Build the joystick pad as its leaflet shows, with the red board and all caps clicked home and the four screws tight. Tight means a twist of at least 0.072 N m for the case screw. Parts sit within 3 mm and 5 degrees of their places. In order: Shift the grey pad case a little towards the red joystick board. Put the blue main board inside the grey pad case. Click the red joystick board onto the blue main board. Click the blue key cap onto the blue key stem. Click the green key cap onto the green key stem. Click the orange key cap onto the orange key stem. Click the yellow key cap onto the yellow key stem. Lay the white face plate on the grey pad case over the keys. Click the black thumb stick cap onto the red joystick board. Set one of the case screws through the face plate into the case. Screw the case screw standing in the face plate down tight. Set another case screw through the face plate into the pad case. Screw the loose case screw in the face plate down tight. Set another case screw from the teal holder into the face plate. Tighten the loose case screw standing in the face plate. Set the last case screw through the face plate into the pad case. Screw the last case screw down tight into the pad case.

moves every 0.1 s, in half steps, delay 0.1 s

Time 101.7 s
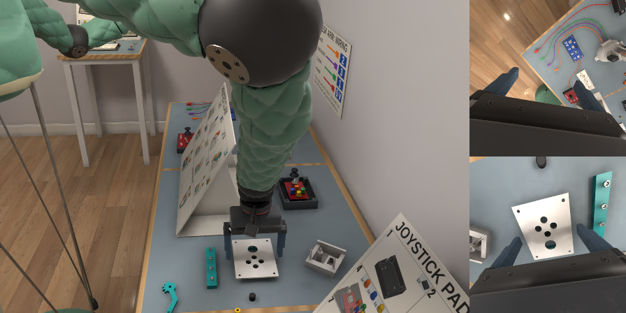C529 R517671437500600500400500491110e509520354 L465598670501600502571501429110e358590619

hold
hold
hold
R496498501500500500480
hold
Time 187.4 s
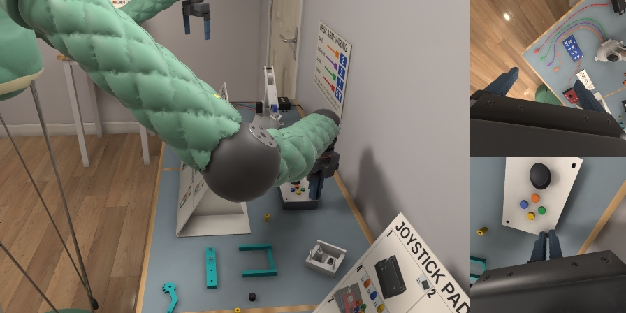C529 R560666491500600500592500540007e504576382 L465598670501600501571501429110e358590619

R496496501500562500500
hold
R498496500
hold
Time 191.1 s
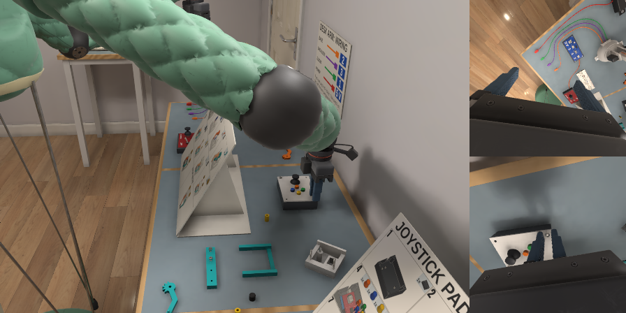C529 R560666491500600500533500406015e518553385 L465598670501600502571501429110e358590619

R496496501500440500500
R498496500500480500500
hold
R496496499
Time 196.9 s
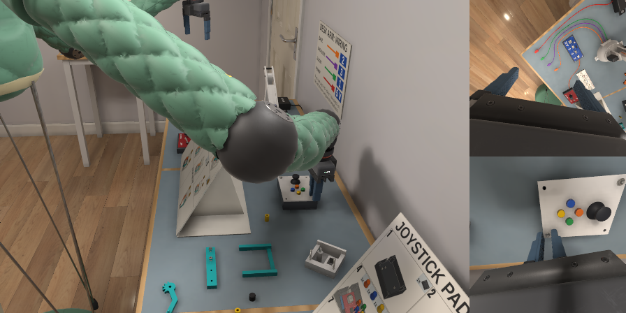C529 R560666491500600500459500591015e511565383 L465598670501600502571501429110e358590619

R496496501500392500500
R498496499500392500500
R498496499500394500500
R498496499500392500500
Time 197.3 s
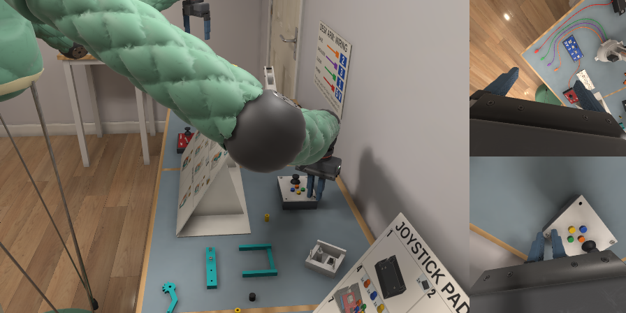C529 R560666491500600500406500533015e513561384 L465598670501600502571501429110e358590619

R498496500500392500500
R498496500500396500500
R498496500502394500500
R496496499500396500500
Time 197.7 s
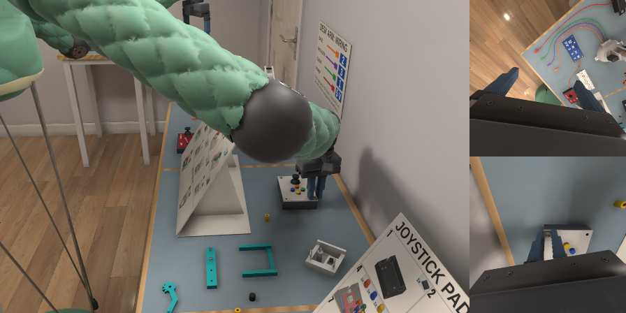C529 R560666491500600500411500454015e515558384 L465598670501600502571501429110e358590619

R496496501500392500500
R498496500500394500500
R498496499500394500500
R498494500500394500500
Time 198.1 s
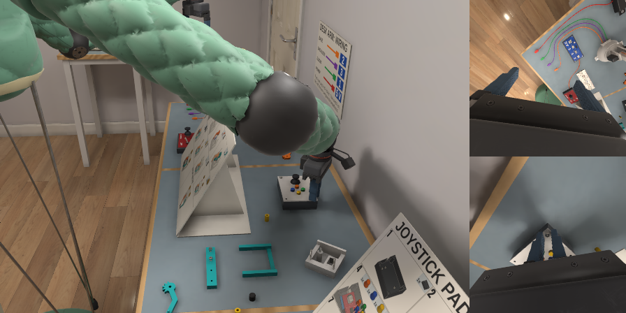C529 R560666491500600500483500401015e517555385 L465598670501600502571501429110e358590619

R498496499500396500500
R498496499500394500500
R498496500500394500500
R496496501500420500500
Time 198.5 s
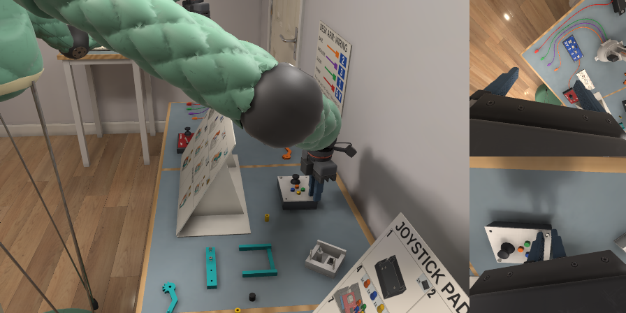C529 R560666491500600500551500414015e519553386 L465598670501600502571501429110e358590619

R498496500500460500500
hold
hold
hold
R496496499500500498485
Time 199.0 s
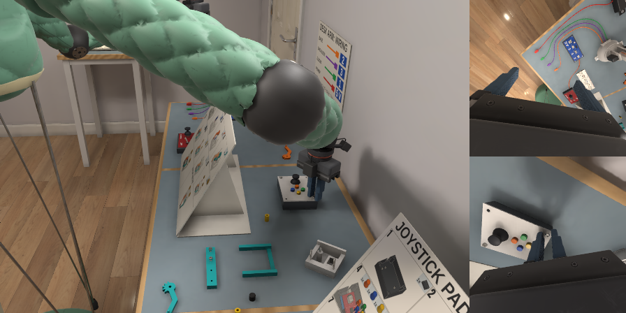C529 R560666491500600500565500424015e519552386 L465598670501600502571501429110e358590619

hold
hold
R498496500
R498496500500506500500
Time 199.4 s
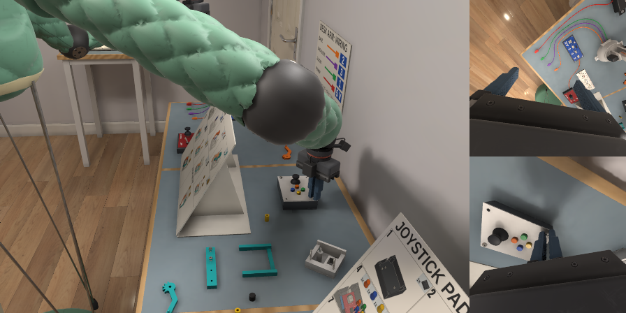C529 R560666491500600500565500424007e519552386 L465598670501600502571501429110e358590619

R498496500500516500500
R498496500500542500500
R498496500502578500500
R498496499502600500500e499516513
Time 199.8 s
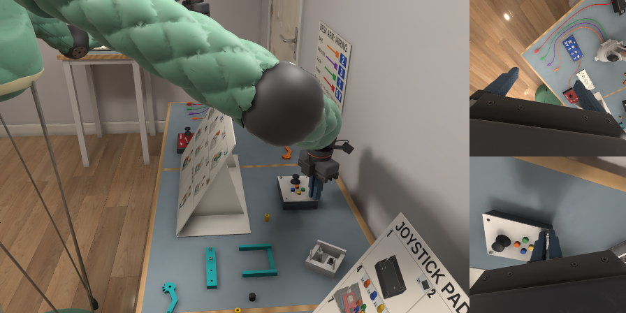C529 R560666491500600500537500407007e518553385 L465598670501600502571501429110e358590619

R498496499500606500500
R498496499500606500500
R496496501500606500500
R496496501500608500500
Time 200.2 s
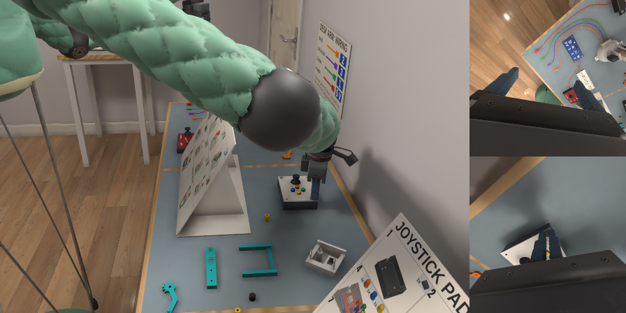C529 R560666491500600500458500409007e517555385 L465598670501600502571501429110e358590619

R498496500500606500500
R498496499500604500500
R498496499500606500500
R498496499500608498500
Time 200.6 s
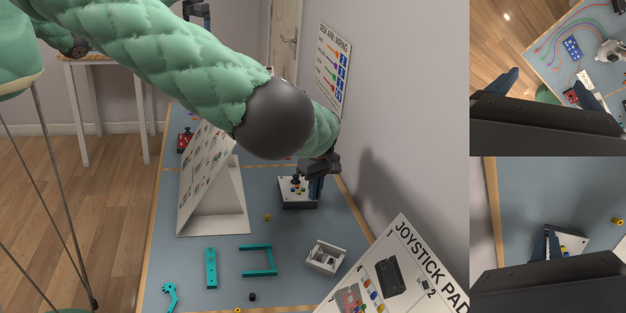C529 R560666491499600500405500469007e515558384 L465598670501600501571501429110e358590619

R498496500500606498500
R496496501500604500500
R496496501500604500500
R498496500500606500500
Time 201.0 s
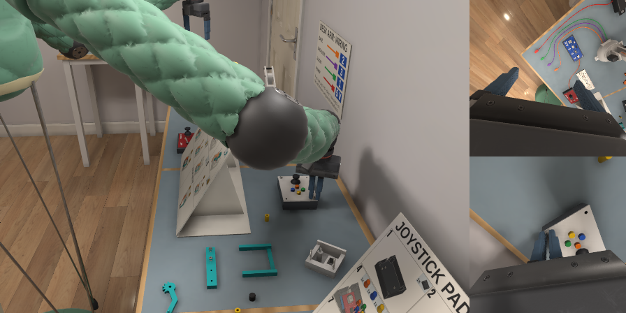C529 R560666491500600500417500556007e513562383 L465598670501600502571501429110e358590619

R498496500500608500500
R496496499500606500500
R496496499500604500500
R498496500500604500500
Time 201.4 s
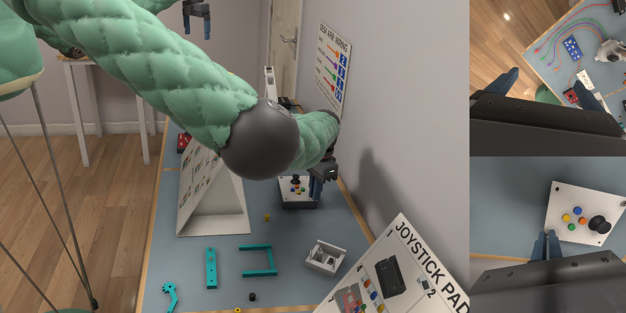C529 R560666491500600500475500597007e510566383 L465598670501600501571501429110e358590619

R498496500500606500500
R498496499500608500500
R498496499500604498500
R498496500500608498500e490530517
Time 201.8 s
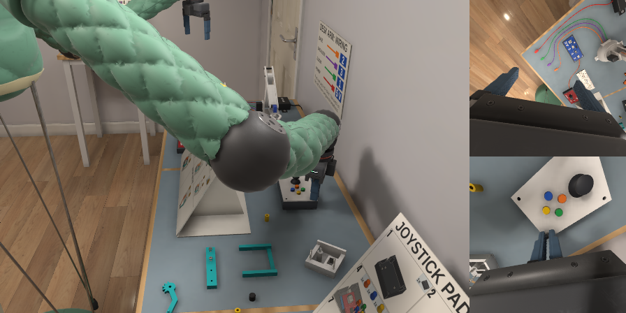C529 R560666491500600500552499585007e507571382 L465598670501600501571501429110e358590619

R496496501500608500500
R496496501500606500500
R496498499500608500500
R496496501500582500500
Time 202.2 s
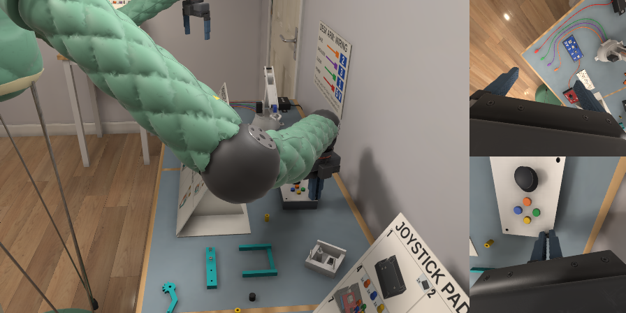C529 R560666491500600500598500520007e504576382 L465598670501600501571501429110e358590619

R498496500500538500500
R498496500500508500500
hold
hold
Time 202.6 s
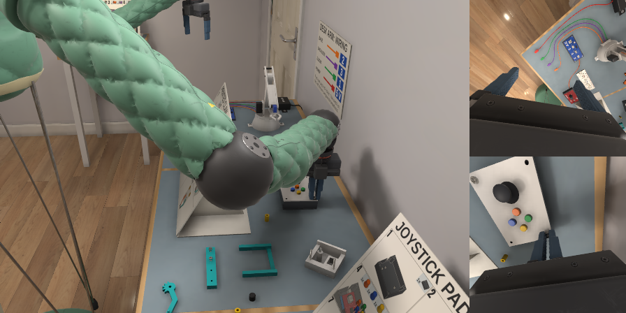C529 R560666491500600500600500502007e503578383 L465598670501600502571501429110e358590619

R498496499500500500510
R498496499500500500508
hold
hold
R498496500500494500500
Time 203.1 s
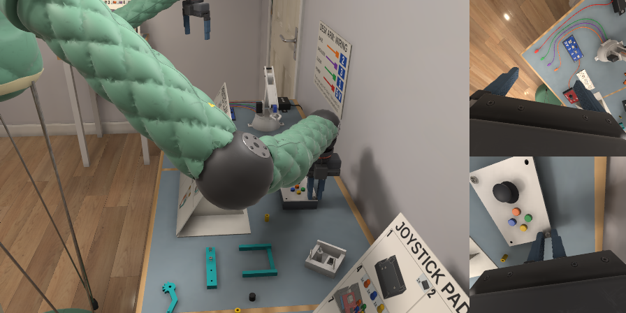C529 R560666491500600500600500502015e503578383 L465598670501600502571501429110e358590619

R498496500500484500500
R498496499500458500500
R498496499500426500500
R498496500500408500500
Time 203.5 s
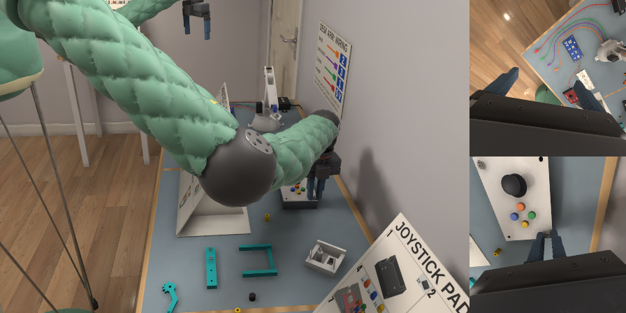C529 R560666491500600500593500536015e505575383 L465598670501600502571501429110e358590619

R496496501500402500500
R496496499500400500500
R498496499502396500500
R498494499502398500500
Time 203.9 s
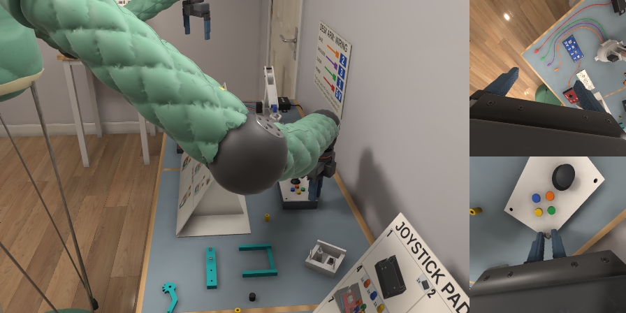C529 R560666491500600500543500590015e508570383 L465598670501600502571501429110e358590619

R498494499500398500500
R498496500500400498500
R498496500500398500500
R496496501500400500500
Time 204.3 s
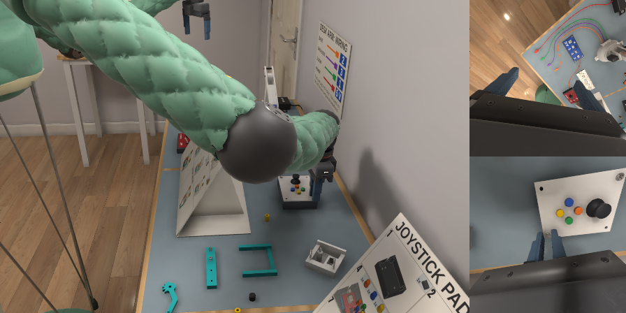C529 R560666491500600500458500591015e511565383 L465598670501600502571501429110e358590619

R498496500500398500500
R498496499500398500500
R498496499500398500500
R498496499500400500500
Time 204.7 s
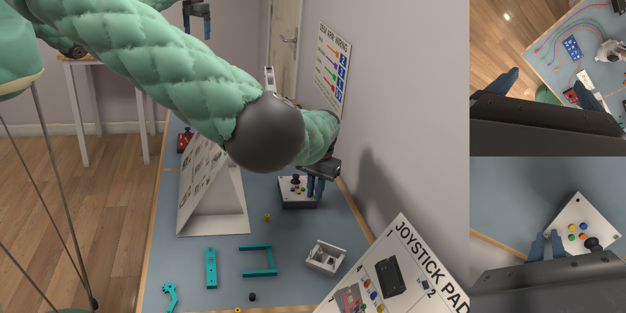C529 R560666491500600500406500535015e513562384 L465598670501600502571501429110e358590619

R498496500500398500500
R498494500502400500500
R496496499500400500500
R498496500500400500500
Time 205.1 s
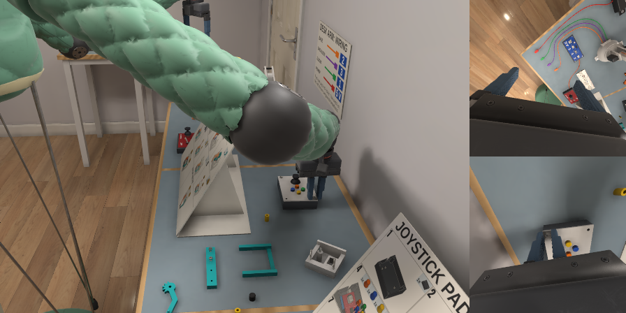C529 R560666491500600500405500468015e515558384 L465598670501600502571501429110e358590619

R496496501500398500500
R498496499500398500500
R498496499500398500500
R498496500500400500500
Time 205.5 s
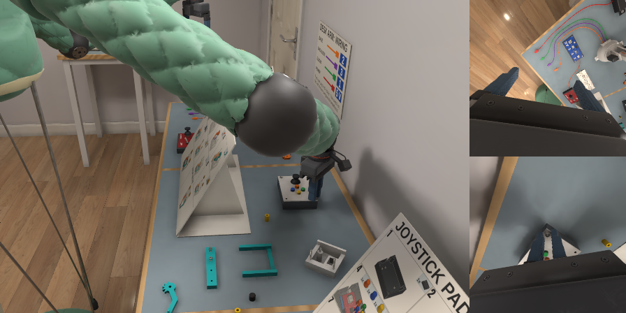C529 R560666491500600500455500411015e517556385 L465598670501600502571501429110e358590619

R498494500500400500500
R498496499500396500500
R498496499500398500500
R496496501500398500500
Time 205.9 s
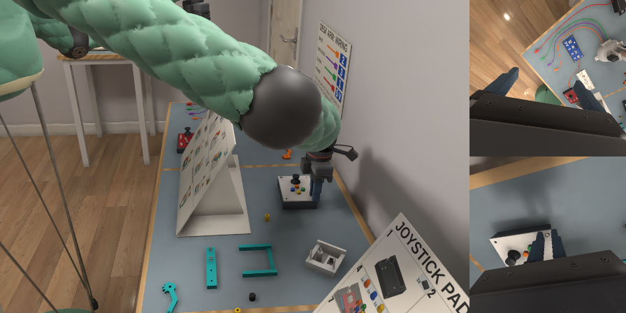C529 R560666491500600500530500405015e518553386 L465598670501600502571501429110e358590619

R496496501500398500500
R498496500500420500500
R498498499500464498500
hold
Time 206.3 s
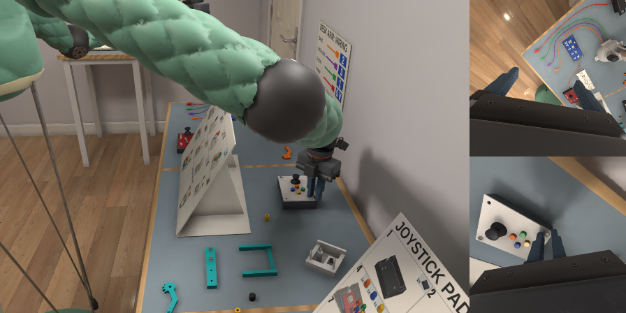C529 R560666491500600500576500435015e519552386 L465598670501600502571501429110e358590619

R498494500500500500500
hold
hold
R496498501500500500485
hold
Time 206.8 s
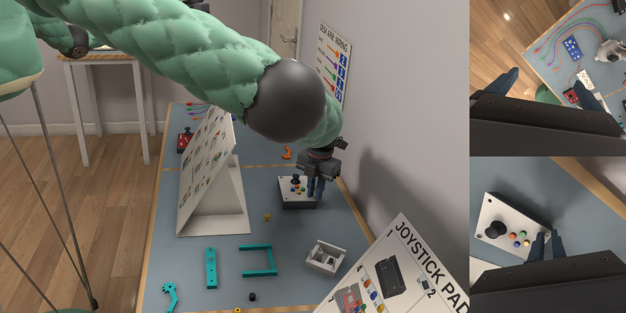C529 R560666491500600500576500435015e519552386 L465598670501600502571501429110e358590619

R498496499
hold
hold
hold
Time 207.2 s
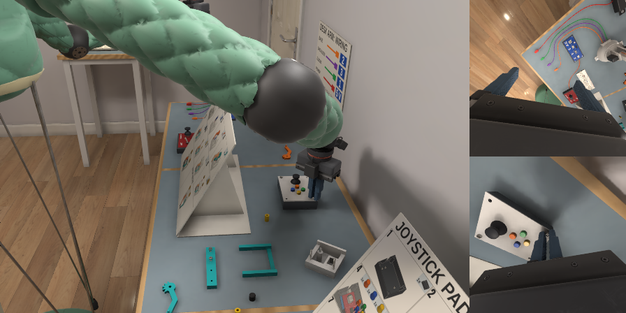C529 R560666491500600500576500435007e519552386 L465598670501600502571501429110e358590619

R498496500500506500500
R498496500500518500500
R498496500500542498500
R496498499500576498500e499514513
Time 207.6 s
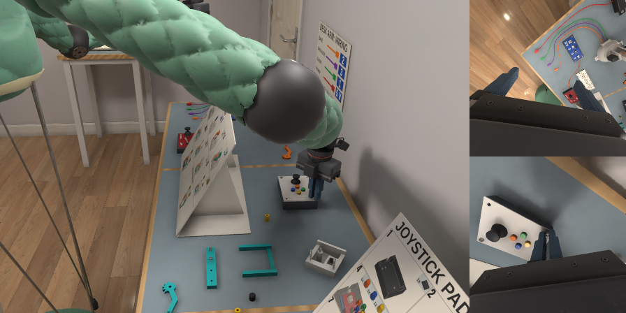C529 R560666492500600500564500423007e519552386 L465598670501600502571501429110e358590619

R496500499500600500500
R496500499500606500500
R496502499500606500500
R496504499500606500500
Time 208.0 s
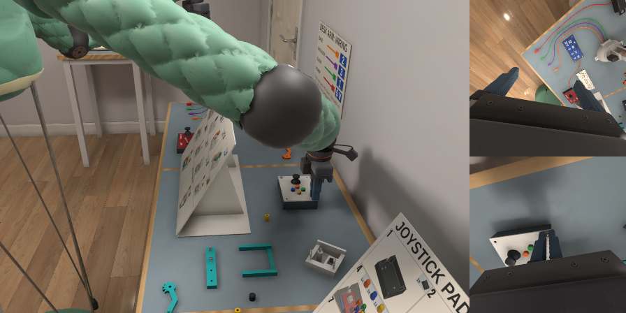C529 R560666492500600500481500402007e518554386 L465598670501600502571501429110e358590619

R496504499500606500500
R496506499502604500500
R496506499502606500500
R496506499500606500500
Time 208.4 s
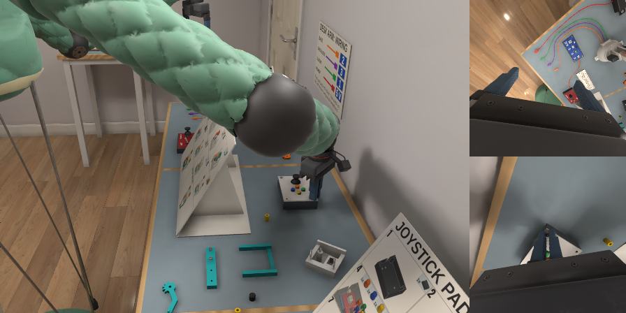C529 R560666492501600500416501446007e516557385 L465598670501600502571501429110e358590619

R496506499500606502500
R496506499500608502500
R496506499500606500500
R496506499500606500500
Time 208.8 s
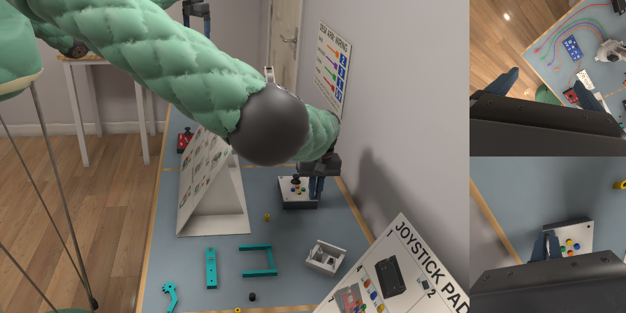C529 R560667492500600500403500524007e514561384 L465598670501600501571501429110e358590619

R496506499500604500500e493524514
R496506499500606500500
R496506499500608500500
R496506499500606500500
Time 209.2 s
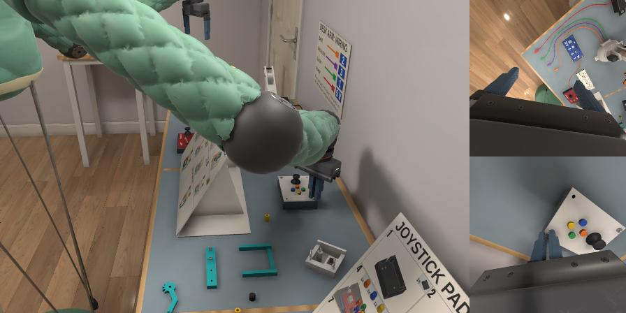C529 R560667492500600500451500587007e512564384 L465598670501600501571501429110e358590619

R496506499500606500500
R496506499500606500500
R496506499500590500500
R498496500500476500500
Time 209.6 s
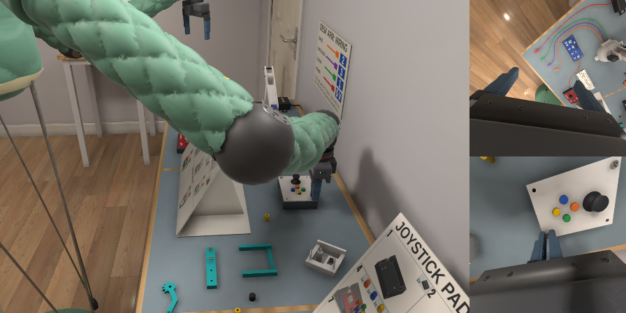C529 R560667491500600500515500599007e509568383 L465598670501600502571501429110e358590619

hold
hold
hold
hold
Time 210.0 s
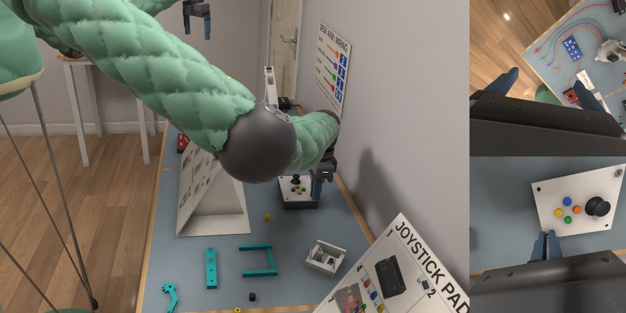C529 R561666492500600500489500599007e510567383 L466598670501600502571501429110e358590619

R496500499
R496502499
R496504499
R496506499500502500500
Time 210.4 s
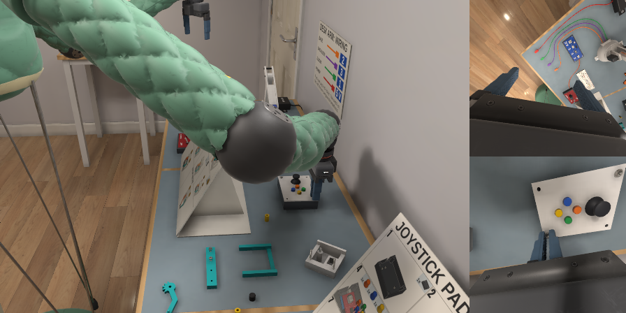C529 R561666492500600500488500599007e510567383 L465598670501600502571501429110e358590619

R496508499500512500500
R496508499500526500500
R496506499500550500500
R496506499500574500500
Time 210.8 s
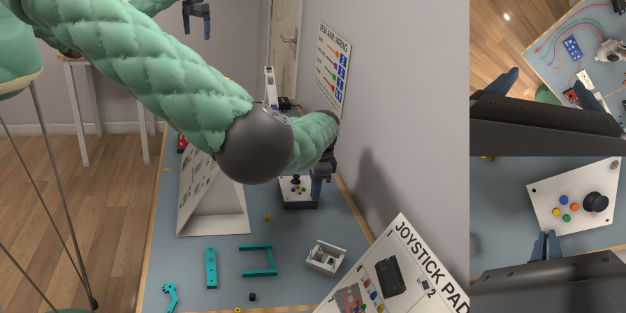C529 R561667492501600500510500600007e509568383 L465598670501600501571501429110e358590619

R496506499500584500500
R496508499500588500500
R496508499500584500500
R496508499500584500500
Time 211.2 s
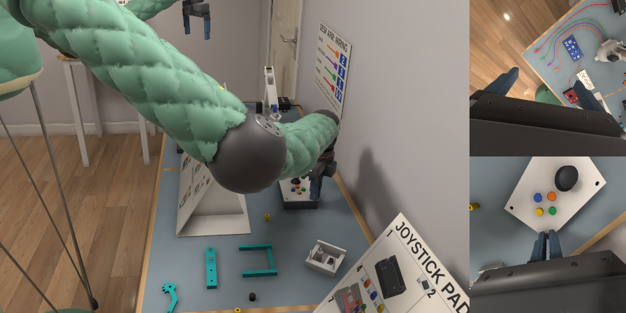C529 R561667492501600500567500574007e507572383 L465598670501600502571501429110e358590619

R496508499502586500500
R496508499502580500500
R496508499500550500500
R496506499500518502500
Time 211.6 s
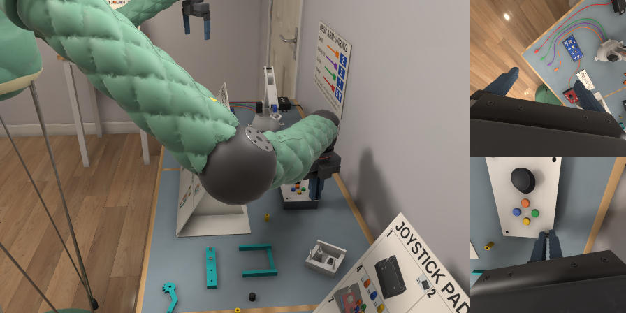C529 R561667492501600500595499530007e504576383 L465598670501600502571501429110e358590619

hold
hold
R496502499498500500510
R496496499498500500508
